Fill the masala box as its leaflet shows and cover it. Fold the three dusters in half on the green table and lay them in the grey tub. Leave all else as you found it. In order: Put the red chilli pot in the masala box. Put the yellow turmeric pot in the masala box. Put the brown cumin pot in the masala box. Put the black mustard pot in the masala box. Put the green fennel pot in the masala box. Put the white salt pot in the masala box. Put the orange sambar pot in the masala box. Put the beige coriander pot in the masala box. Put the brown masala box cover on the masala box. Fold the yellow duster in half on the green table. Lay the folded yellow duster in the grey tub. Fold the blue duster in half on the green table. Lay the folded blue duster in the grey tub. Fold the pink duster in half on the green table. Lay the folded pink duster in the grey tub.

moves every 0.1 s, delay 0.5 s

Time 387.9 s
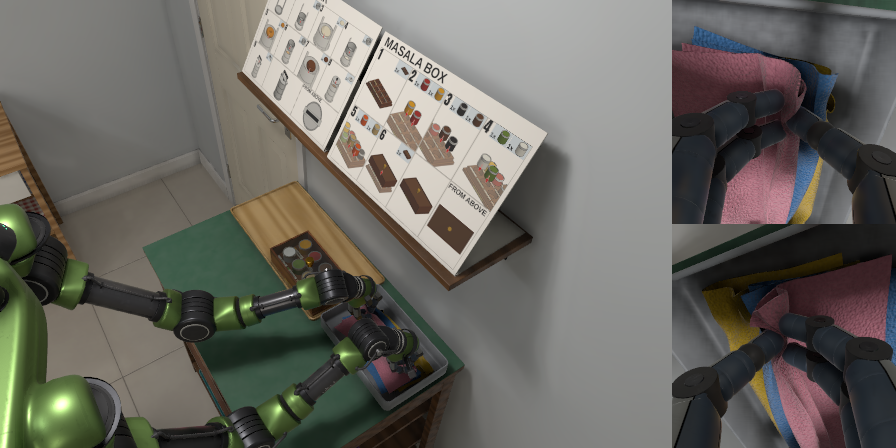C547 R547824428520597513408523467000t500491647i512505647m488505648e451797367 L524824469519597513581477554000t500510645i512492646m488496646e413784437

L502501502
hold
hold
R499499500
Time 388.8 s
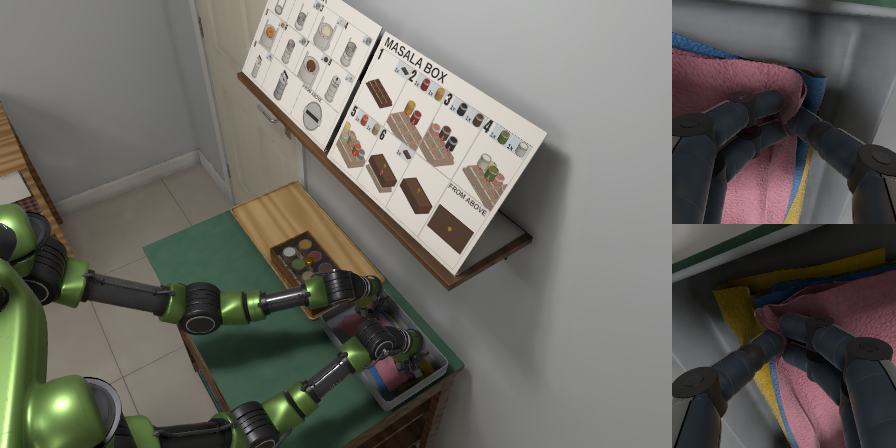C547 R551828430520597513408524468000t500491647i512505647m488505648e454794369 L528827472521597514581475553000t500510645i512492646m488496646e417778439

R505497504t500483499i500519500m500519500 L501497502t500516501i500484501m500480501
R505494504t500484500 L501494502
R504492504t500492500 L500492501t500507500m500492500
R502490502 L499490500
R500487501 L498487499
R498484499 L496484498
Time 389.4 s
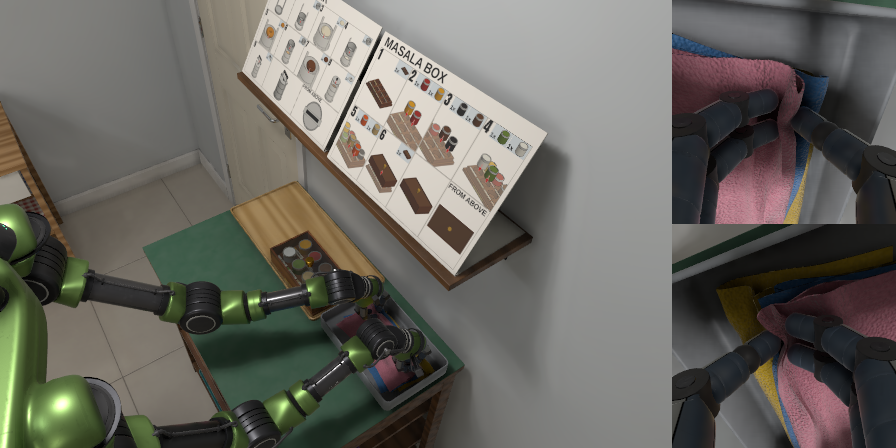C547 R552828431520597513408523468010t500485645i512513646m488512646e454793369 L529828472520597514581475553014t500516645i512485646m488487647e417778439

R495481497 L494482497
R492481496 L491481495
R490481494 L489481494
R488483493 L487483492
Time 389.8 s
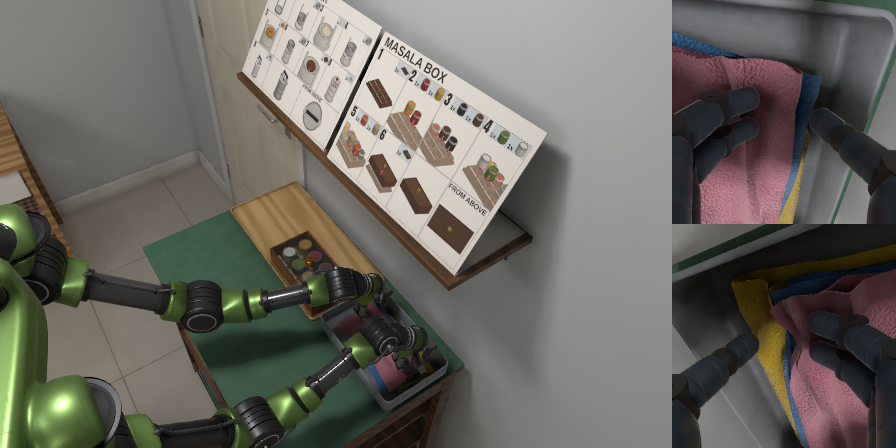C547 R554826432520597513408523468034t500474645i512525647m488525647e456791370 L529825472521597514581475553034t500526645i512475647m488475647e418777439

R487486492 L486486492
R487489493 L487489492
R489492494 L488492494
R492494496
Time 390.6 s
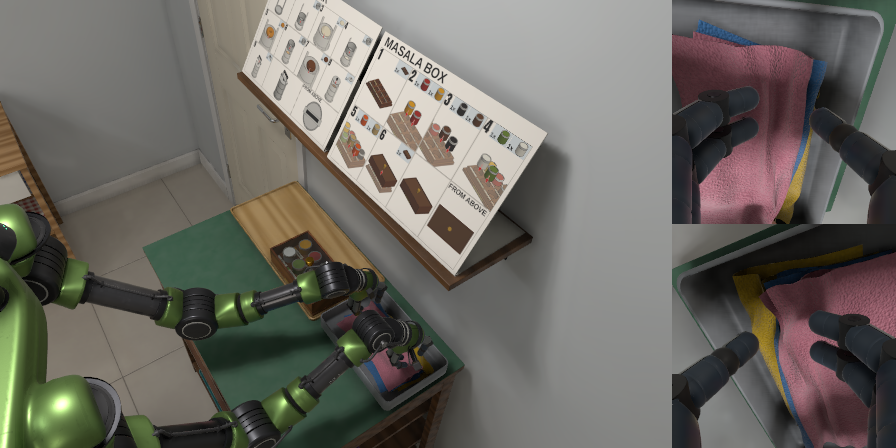C547 R549816429521597513408524468034t500474645i512525647m488525647e454794369 L524816469521597514581475553034t500526645i512475647m488475647e414782437

L496501500500501500500
L494505500501501499500
L491511501501501498500
R499499500 L490515502502501498500
L489517502502502497500
L490519501
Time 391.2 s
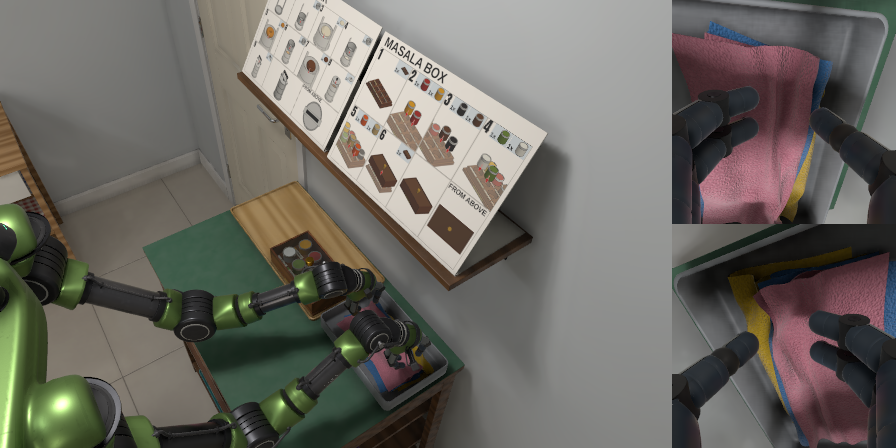C547 R548815428520597513408524468034t500474645i512525647m488525647e453795368 L523815468521597514581475553034t500526645i512475647m488475647e413783437

L492518501501501498500
L495516501
L496513500
L498510500
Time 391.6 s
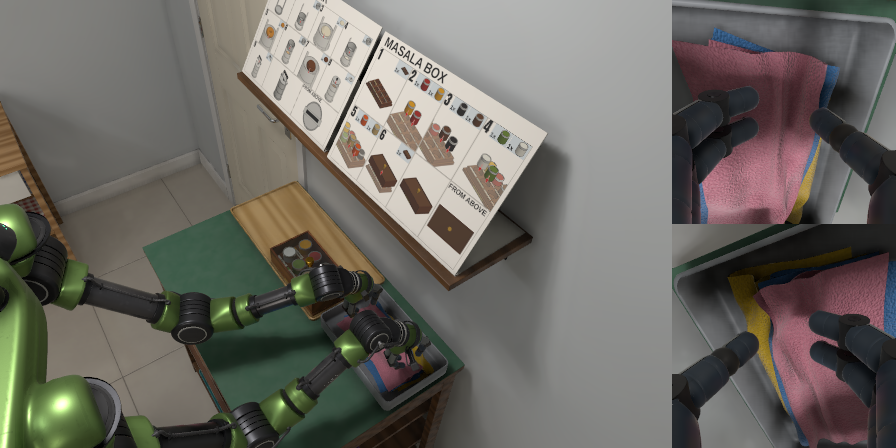C547 R548815428520597513408524468034t500474645i512525647m488525647e453794368 L521818468522597514581474552034t500526645i512475647m488475647e411787437

hold
hold
hold
hold
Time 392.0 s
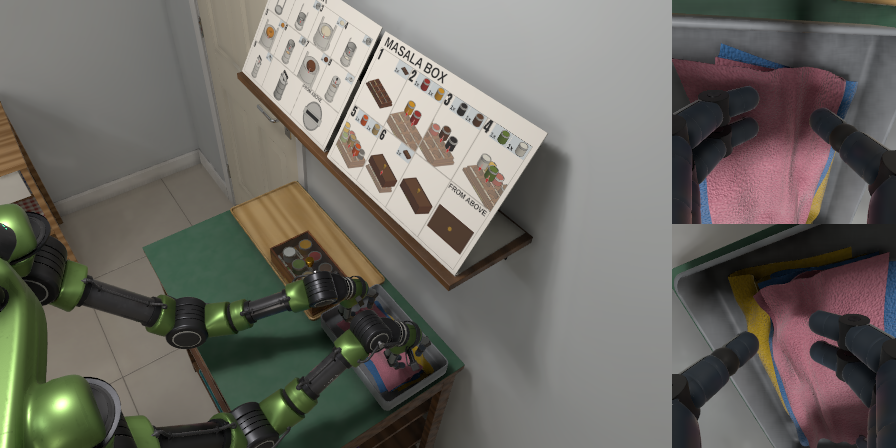C547 R548815428520597513408524468034t500474645i512525647m488525647e453794369 L519824469524596515581471551034t500526645i512475647m488475647e407791436

L499500500
L499501500501500500500
L499502500
L499502500
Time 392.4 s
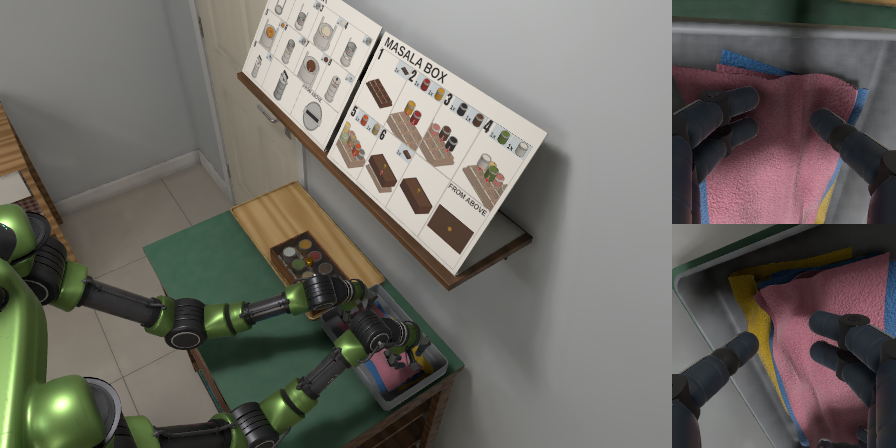C547 R548815428520597513408524468034t500474645i512525647m488525647e453794369 L519827469524596515581471551034t500526645i512475647m488475647e406791436

L499502500
L499502500
L499502500
hold
L498501500
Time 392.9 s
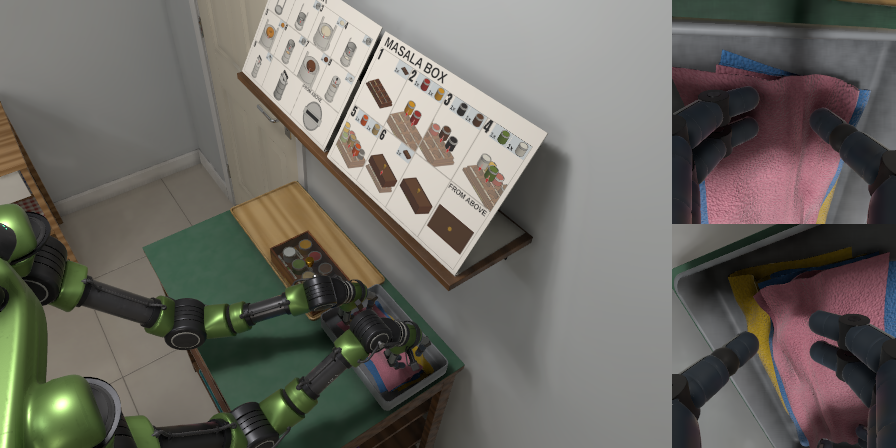C547 R548815428520597513408524468034t500474645i512525647m488525647e453794369 L519827469524596516581471551034t500526645i512475647m488475647e406791436

L498501500
hold
L499501500
L499502500
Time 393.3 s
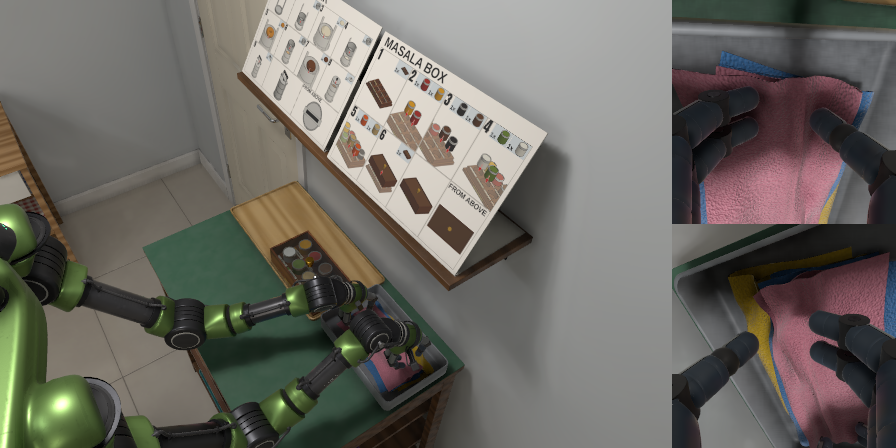C547 R548815428520597513408524468034t500474645i512525647m488525647e453794369 L519828469524596516581471551034t500526645i512475647m488475647e406791436

Lm500499500
L499502500
L499499500
hold
Lm500498500
Li500498500
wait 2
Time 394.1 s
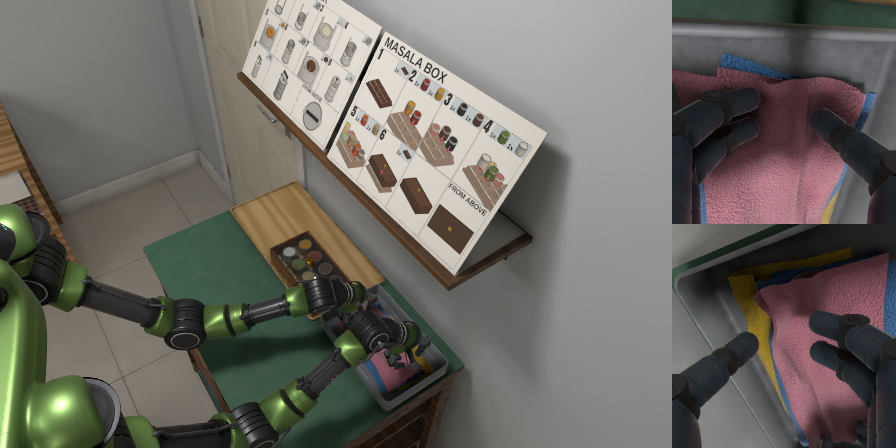C547 R548815428520597513408524468034t500474645i512525647m488525647e453794369 L519829469524596516581471551033t500526645i512476646m488476646e406791436

L499500501498500502500i500499501
L500501501495499506500
L501501502493499509500m500498501
L501502501492500511500i500498501
L501502501492500512500
L502503501492500512500
L502503502493500511500
L501503502494500510500
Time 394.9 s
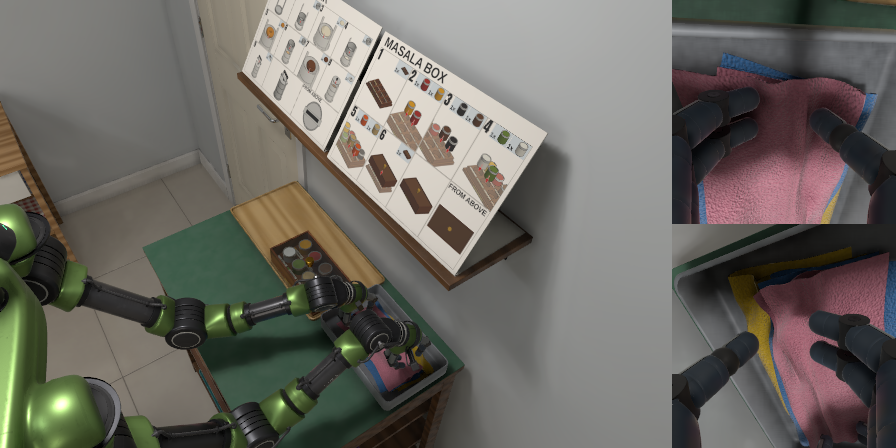C547 R548815428520597513408524468034t500474645i512525647m488525647e453794369 L519829469522596515582473551034t500526645i512475646m488475646e407790437

L501502502495500507500m500499500
L502501502
L503501503498500502500
L503501503
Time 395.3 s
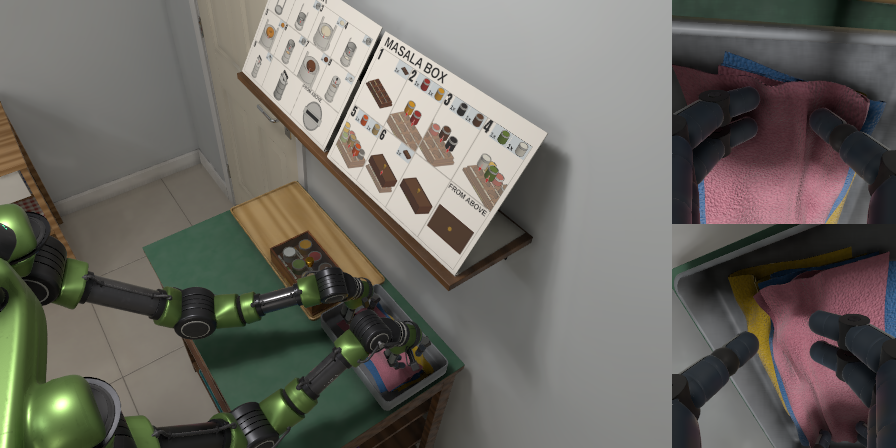C547 R548815428520597513408524468034t500474645i512525647m488525647e453794369 L519829469510599506584488553034t500526645i512475647m488475647e414782439

L504500504m500501500
L504501504
L504501504t500501501
L504501503
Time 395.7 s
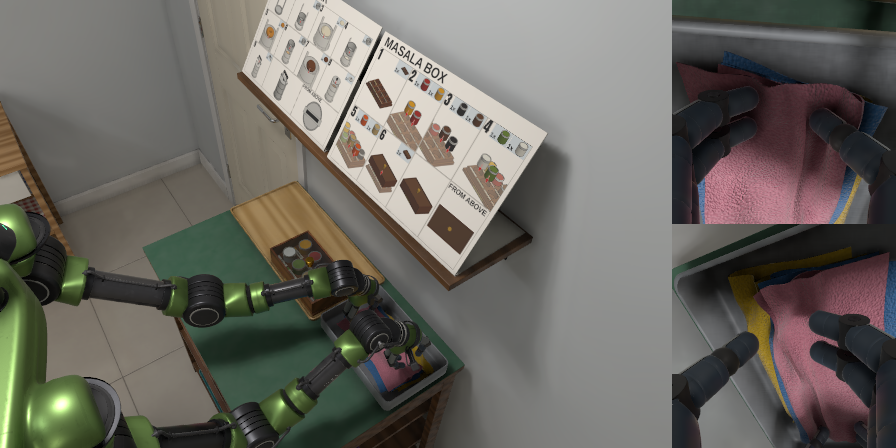C547 R548815428520597513408524468034t500474645i512525647m488525647e453794369 L520830470501600500584499554035t500526645i512474647m488474647e420773442

L504500503i500501500m500501500
L503500503
L502501503i500501499m500501500
L501501502m500501500
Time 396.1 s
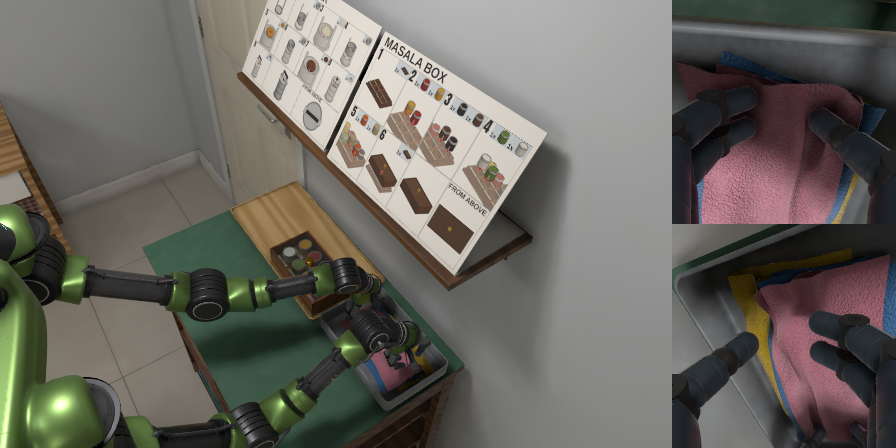C547 R548815428520597513408524468034t500474645i512525647m488525647e453794369 L521830471499600499584501554035t500526645i512474647m488474647e422769443

hold
Li500501500m500501500
Lt500502500
hold
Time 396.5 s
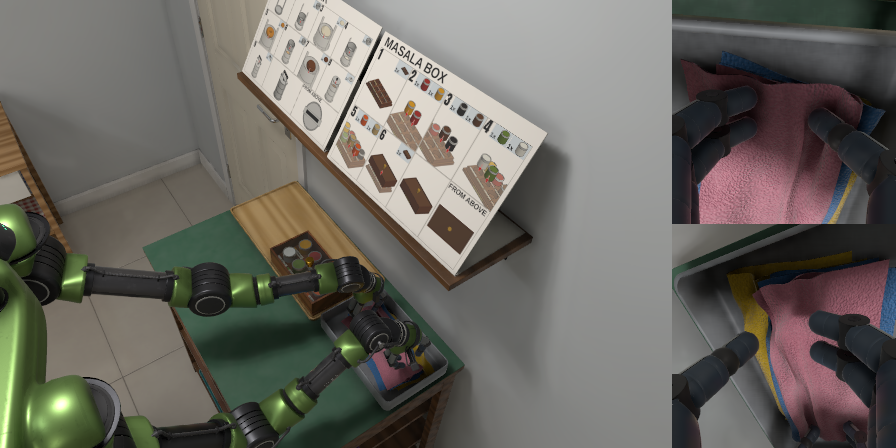C547 R548815428520597513408524468034t500474645i512525647m488525647e453794369 L523830472500600500585501553034t500525646i512474647m488474647e424764444

hold
hold
L498497500t500502501
R499498500 L498493500501500499500i500501501
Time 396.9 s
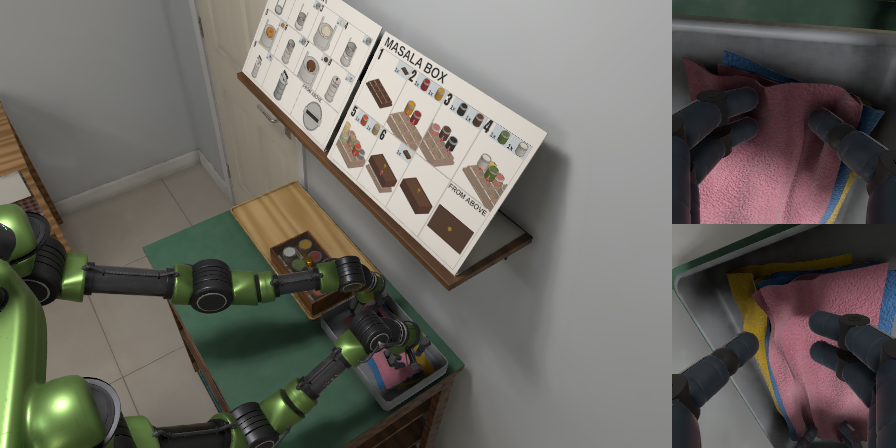C547 R548815428520597513408524468034t500474645i512525647m488525647e453794369 L524830472500600500584500553033t500525645i512475646m488475647e425762444

R498497499 L497488500502500498500t500502501
R497496499 L497483499502500497500
R495494498 L494479497502500496500t500500499i500499500m500499500
R493491497499499501500 L491476495503500495500t500499499
R491488496 L487474493503500495500i500499500
R490486496 L484472492504500494500t500499500
R488484495499500502500 L482470491504499494500
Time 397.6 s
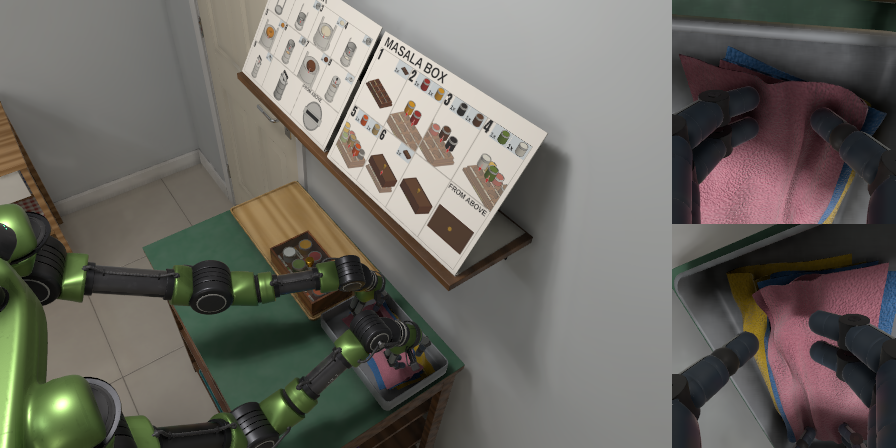C547 R548815428520597513408524468034t500474645i512525647m488525647e453794369 L524829472500600500584500553035t500527646i512475647m488476647e424764444

R487484495 L480470490504499494500
R485483494498500502500 L478471490503499495500
R482484493498500502500 L477472490502498496500
R480483492 L476474490502498497500
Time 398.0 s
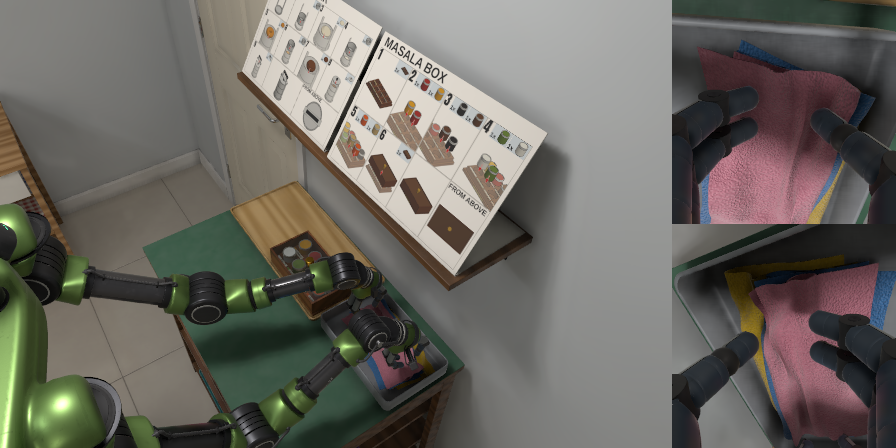C547 R547813427520597513408523467034t500474645i512525647m488525647e453795368 L522822471505600503584494553035t500527645i512475647m488475647e420773442

R477484491499500502500 L475475489501498498500
R476484491499500502500 L473476489
R476485491 L474477489500498499500
R479486492499500502500 L476481491
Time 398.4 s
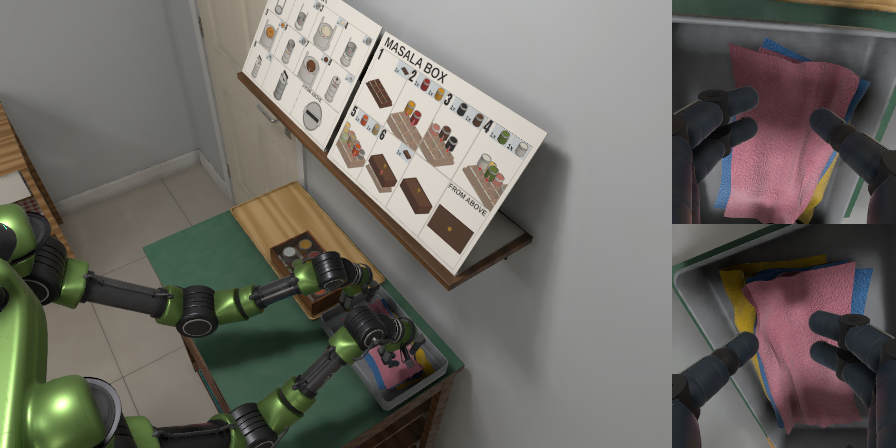C547 R543809426518598512408521467034t500474645i512525647m488525647e453795368 L517813468512599507583486554034t500526645i512475647m488475647e413783439

R483489494 L481484493
R489493496
hold
R497498499 L497497499
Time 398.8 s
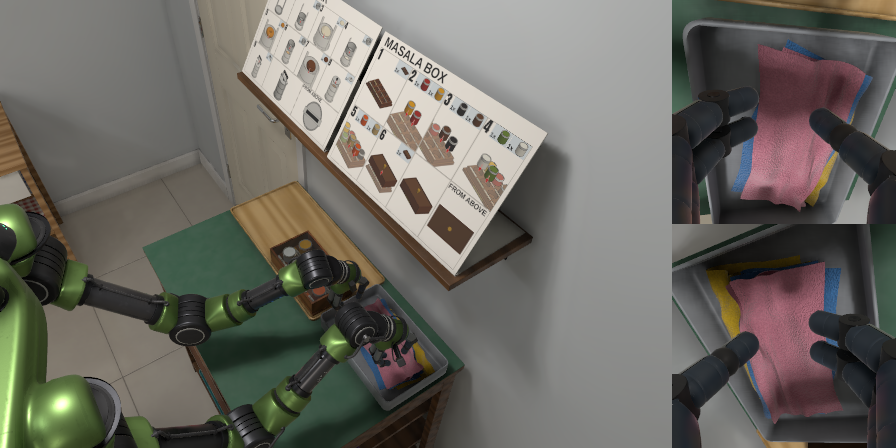C547 R537804423516598511408519466034t500474645i512525647m488525647e451797368 L510805465515598509582483555034t500526645i512475647m488475647e409788437

hold
hold
hold
R494497497t500496500i500504500m500504500 L493498498500499500500t500504500i500496500m500496500
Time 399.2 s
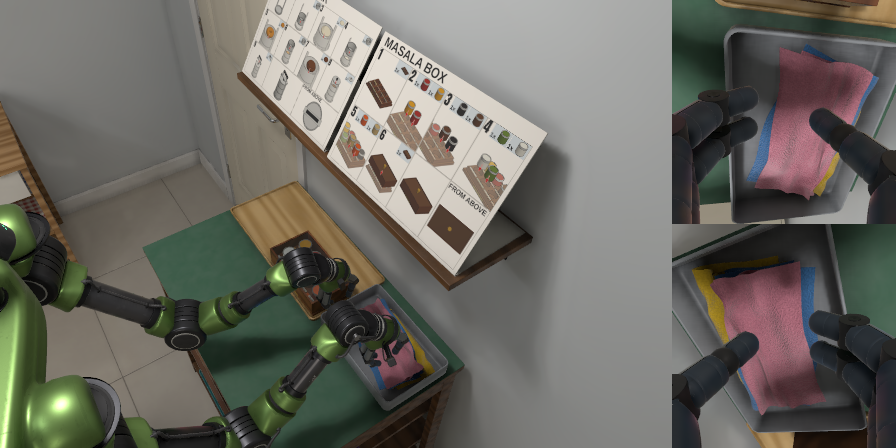C547 R531800421515598510408517466034t500474645i512525647m488525647e449798367 L504800463515598509581482556034t500526645i512475647m488475647e406791435

R488496494t500488500i500512500m500512500 L486496497t500512500i500488500m500488500
R479493489t500480500i500520500m500520500 L476494495t500520500i500480500m500480500
R471491486t500475500i500526500m500525500 L467491493500499500500t500525500i500475500m500475500
R467489483t500473500i500528500m500528500 L462490492t500527500i500472500m500472500
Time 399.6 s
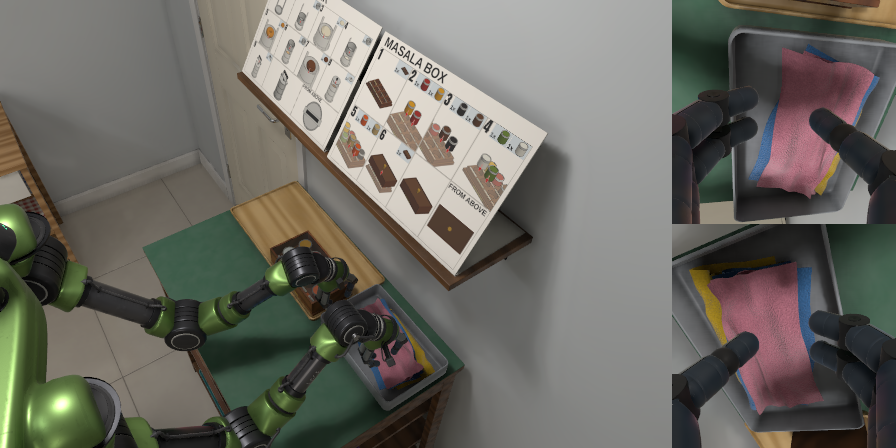C547 R531800421514598510407517466034t500474645i512525647m488525647e449798367 L503800462515598509581483556034t500526645i512475647m488475647e406791435

R465489483t500472500i500523500m500528499 L460490492500498500500t500525500i500472499m500476500
R465489482t500481500i500518500m500523499 L459490492t500521500i500478499m500482500
R465490483t500488500i500513500 L459490493m500487500
R464490484499501500500t500494499i500509499 L459490493500498501500t500507499m500492499
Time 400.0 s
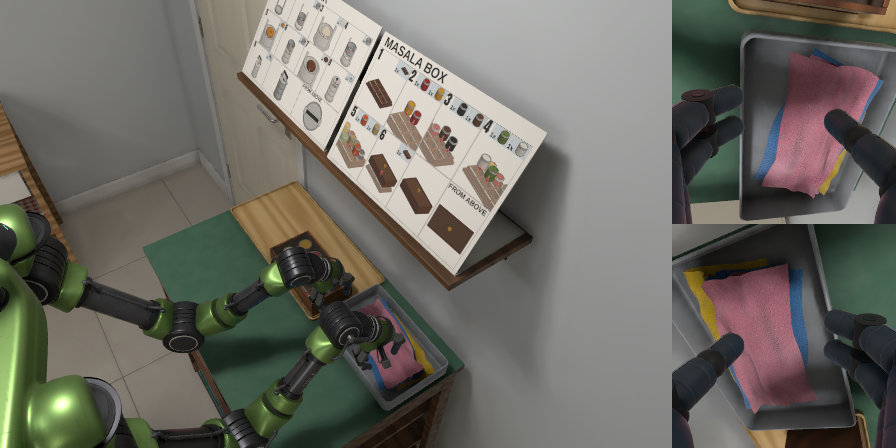C547 R527799419515598510407517466062t500460646i512539647m488539647e448799367 L499799461515598509580482557062t500541646i512461647m488461647e405793435

R464491485 L458491494
R463492486499500500500 L458492495500498501500
R463493488 L457493497500498500500
R463494489 L458494498499498500500
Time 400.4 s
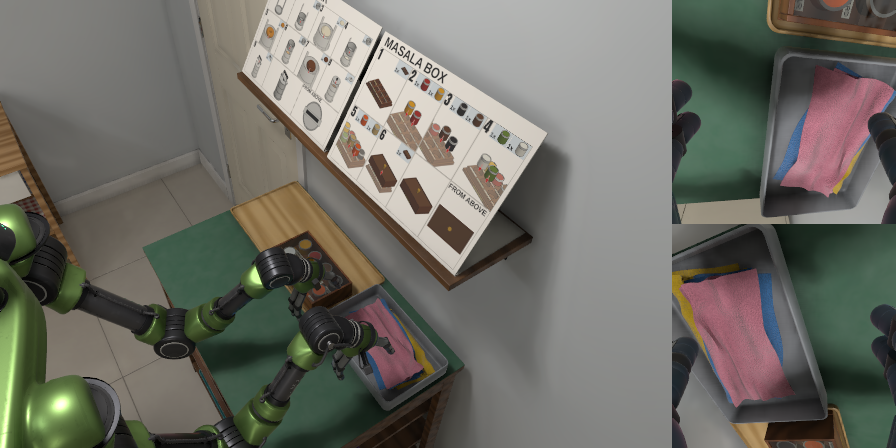C547 R517796413515598510408518466123t500429646i512567647m488572647e443803364 L487796459515598510579482558123t500571646i512429647m488432647e399798433

R464494491500499501500 L457495500499498500500
R463495492499498501500 L458496501499498500500
R463496494 L457496502500498501500
R463497494499498500500 L457497502500498501500
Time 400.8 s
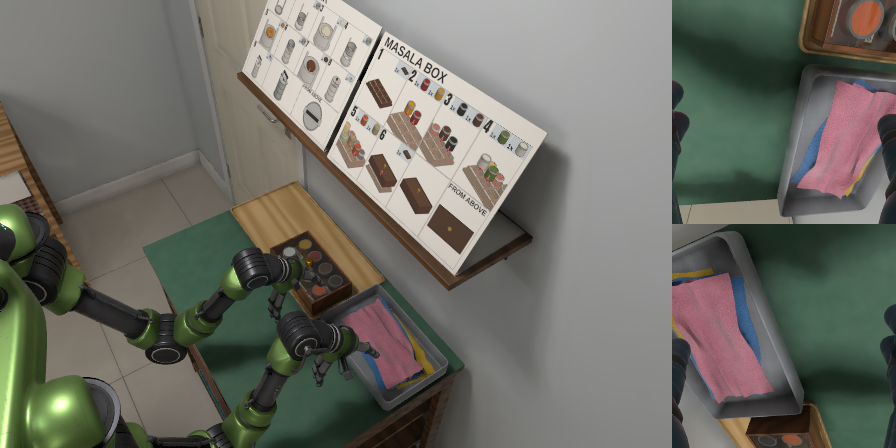C547 R506793408515598509407518466126t500425645i512574647m488575647e438806362 L474793457515598510578482560126t500575645i512426647m488426647e393802432

R463497495 L458496503500497501500
R465497495500498500500 L460497503
R467497495 L463497503500498500500
R471497496 L467497502500498500500
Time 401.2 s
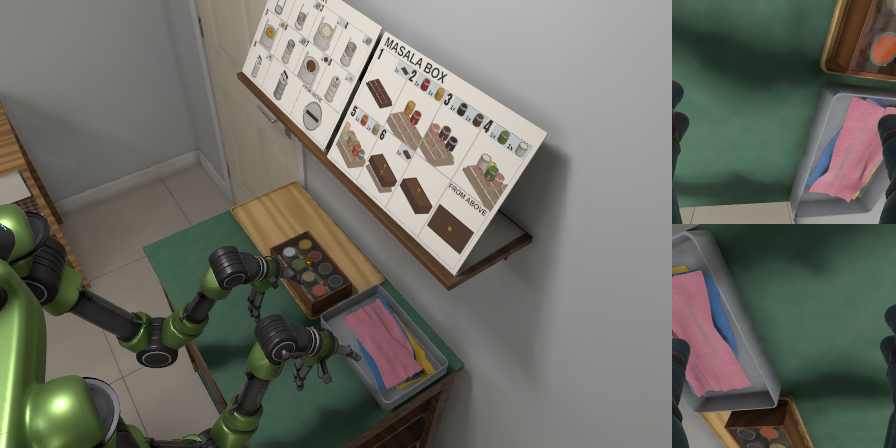C547 R495791405515598509408517465126t500425645i512574646m488575647e433809360 L461792457515598510577482561126t500575645i512426647m488426646e386806432

R474498496 L471498501
R478498497500499500500 L475498501
R482498497 L479498501
R486498498 L483498501500499500500
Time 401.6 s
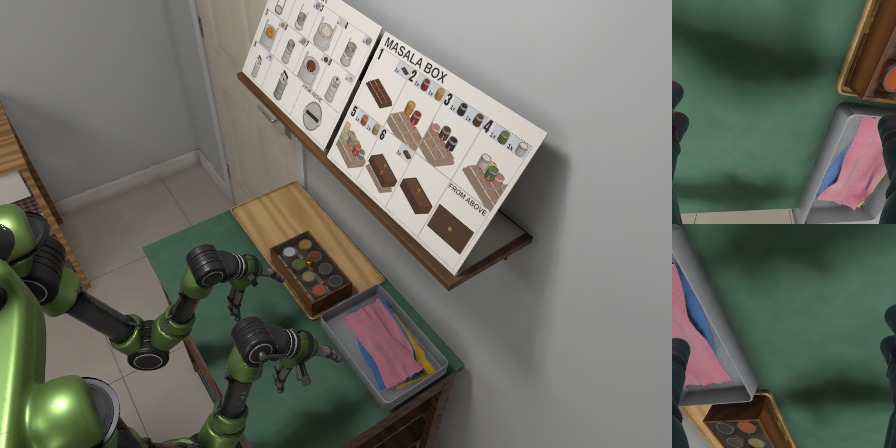C547 R484791404515598509409518463126t500425645i512574646m488575647e427811359 L448791458515598510575482563126t500575645i512426647m488426646e380810432

R489498498 L488499500
L492499500
hold
hold
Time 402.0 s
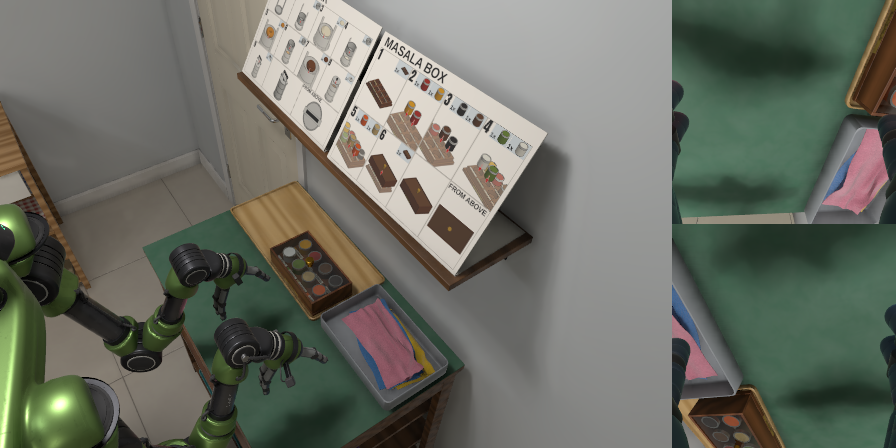C547 R476790403515598509409518463126t500425645i512574646m488575647e423812358 L440790458515598510574482564126t500575645i512426647m488426646e375812432

hold
hold
hold
hold
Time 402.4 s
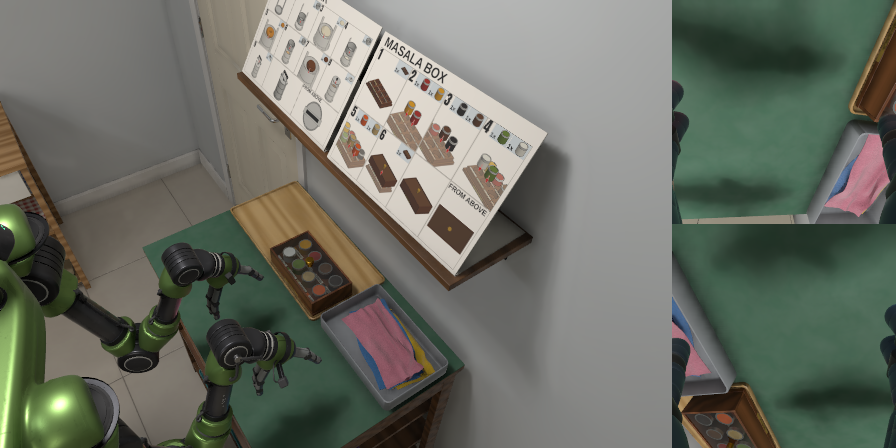C547 R473790402515598509409518462126t500425645i512574646m488575647e422813357 L436790458515598510574482565126t500575645i512426647m488426646e373813432

hold
hold
hold
hold
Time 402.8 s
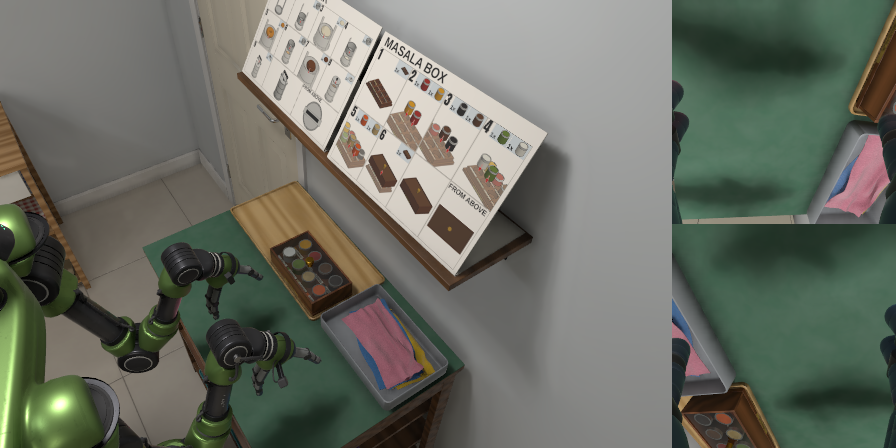C547 R473790402515598509409517462126t500425645i512574646m488575647e422813357 L436790458515598510574482565126t500575645i512426647m488426646e373813432

hold
hold
hold
hold
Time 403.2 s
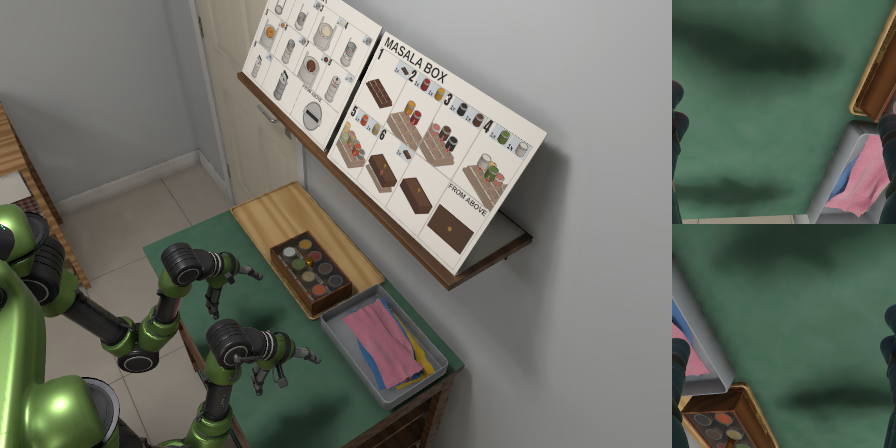C547 R473790402515598509409517462126t500425645i512574646m488575647e422813357 L436790458515598510574482565126t500575645i512426647m488426646e373813432

done
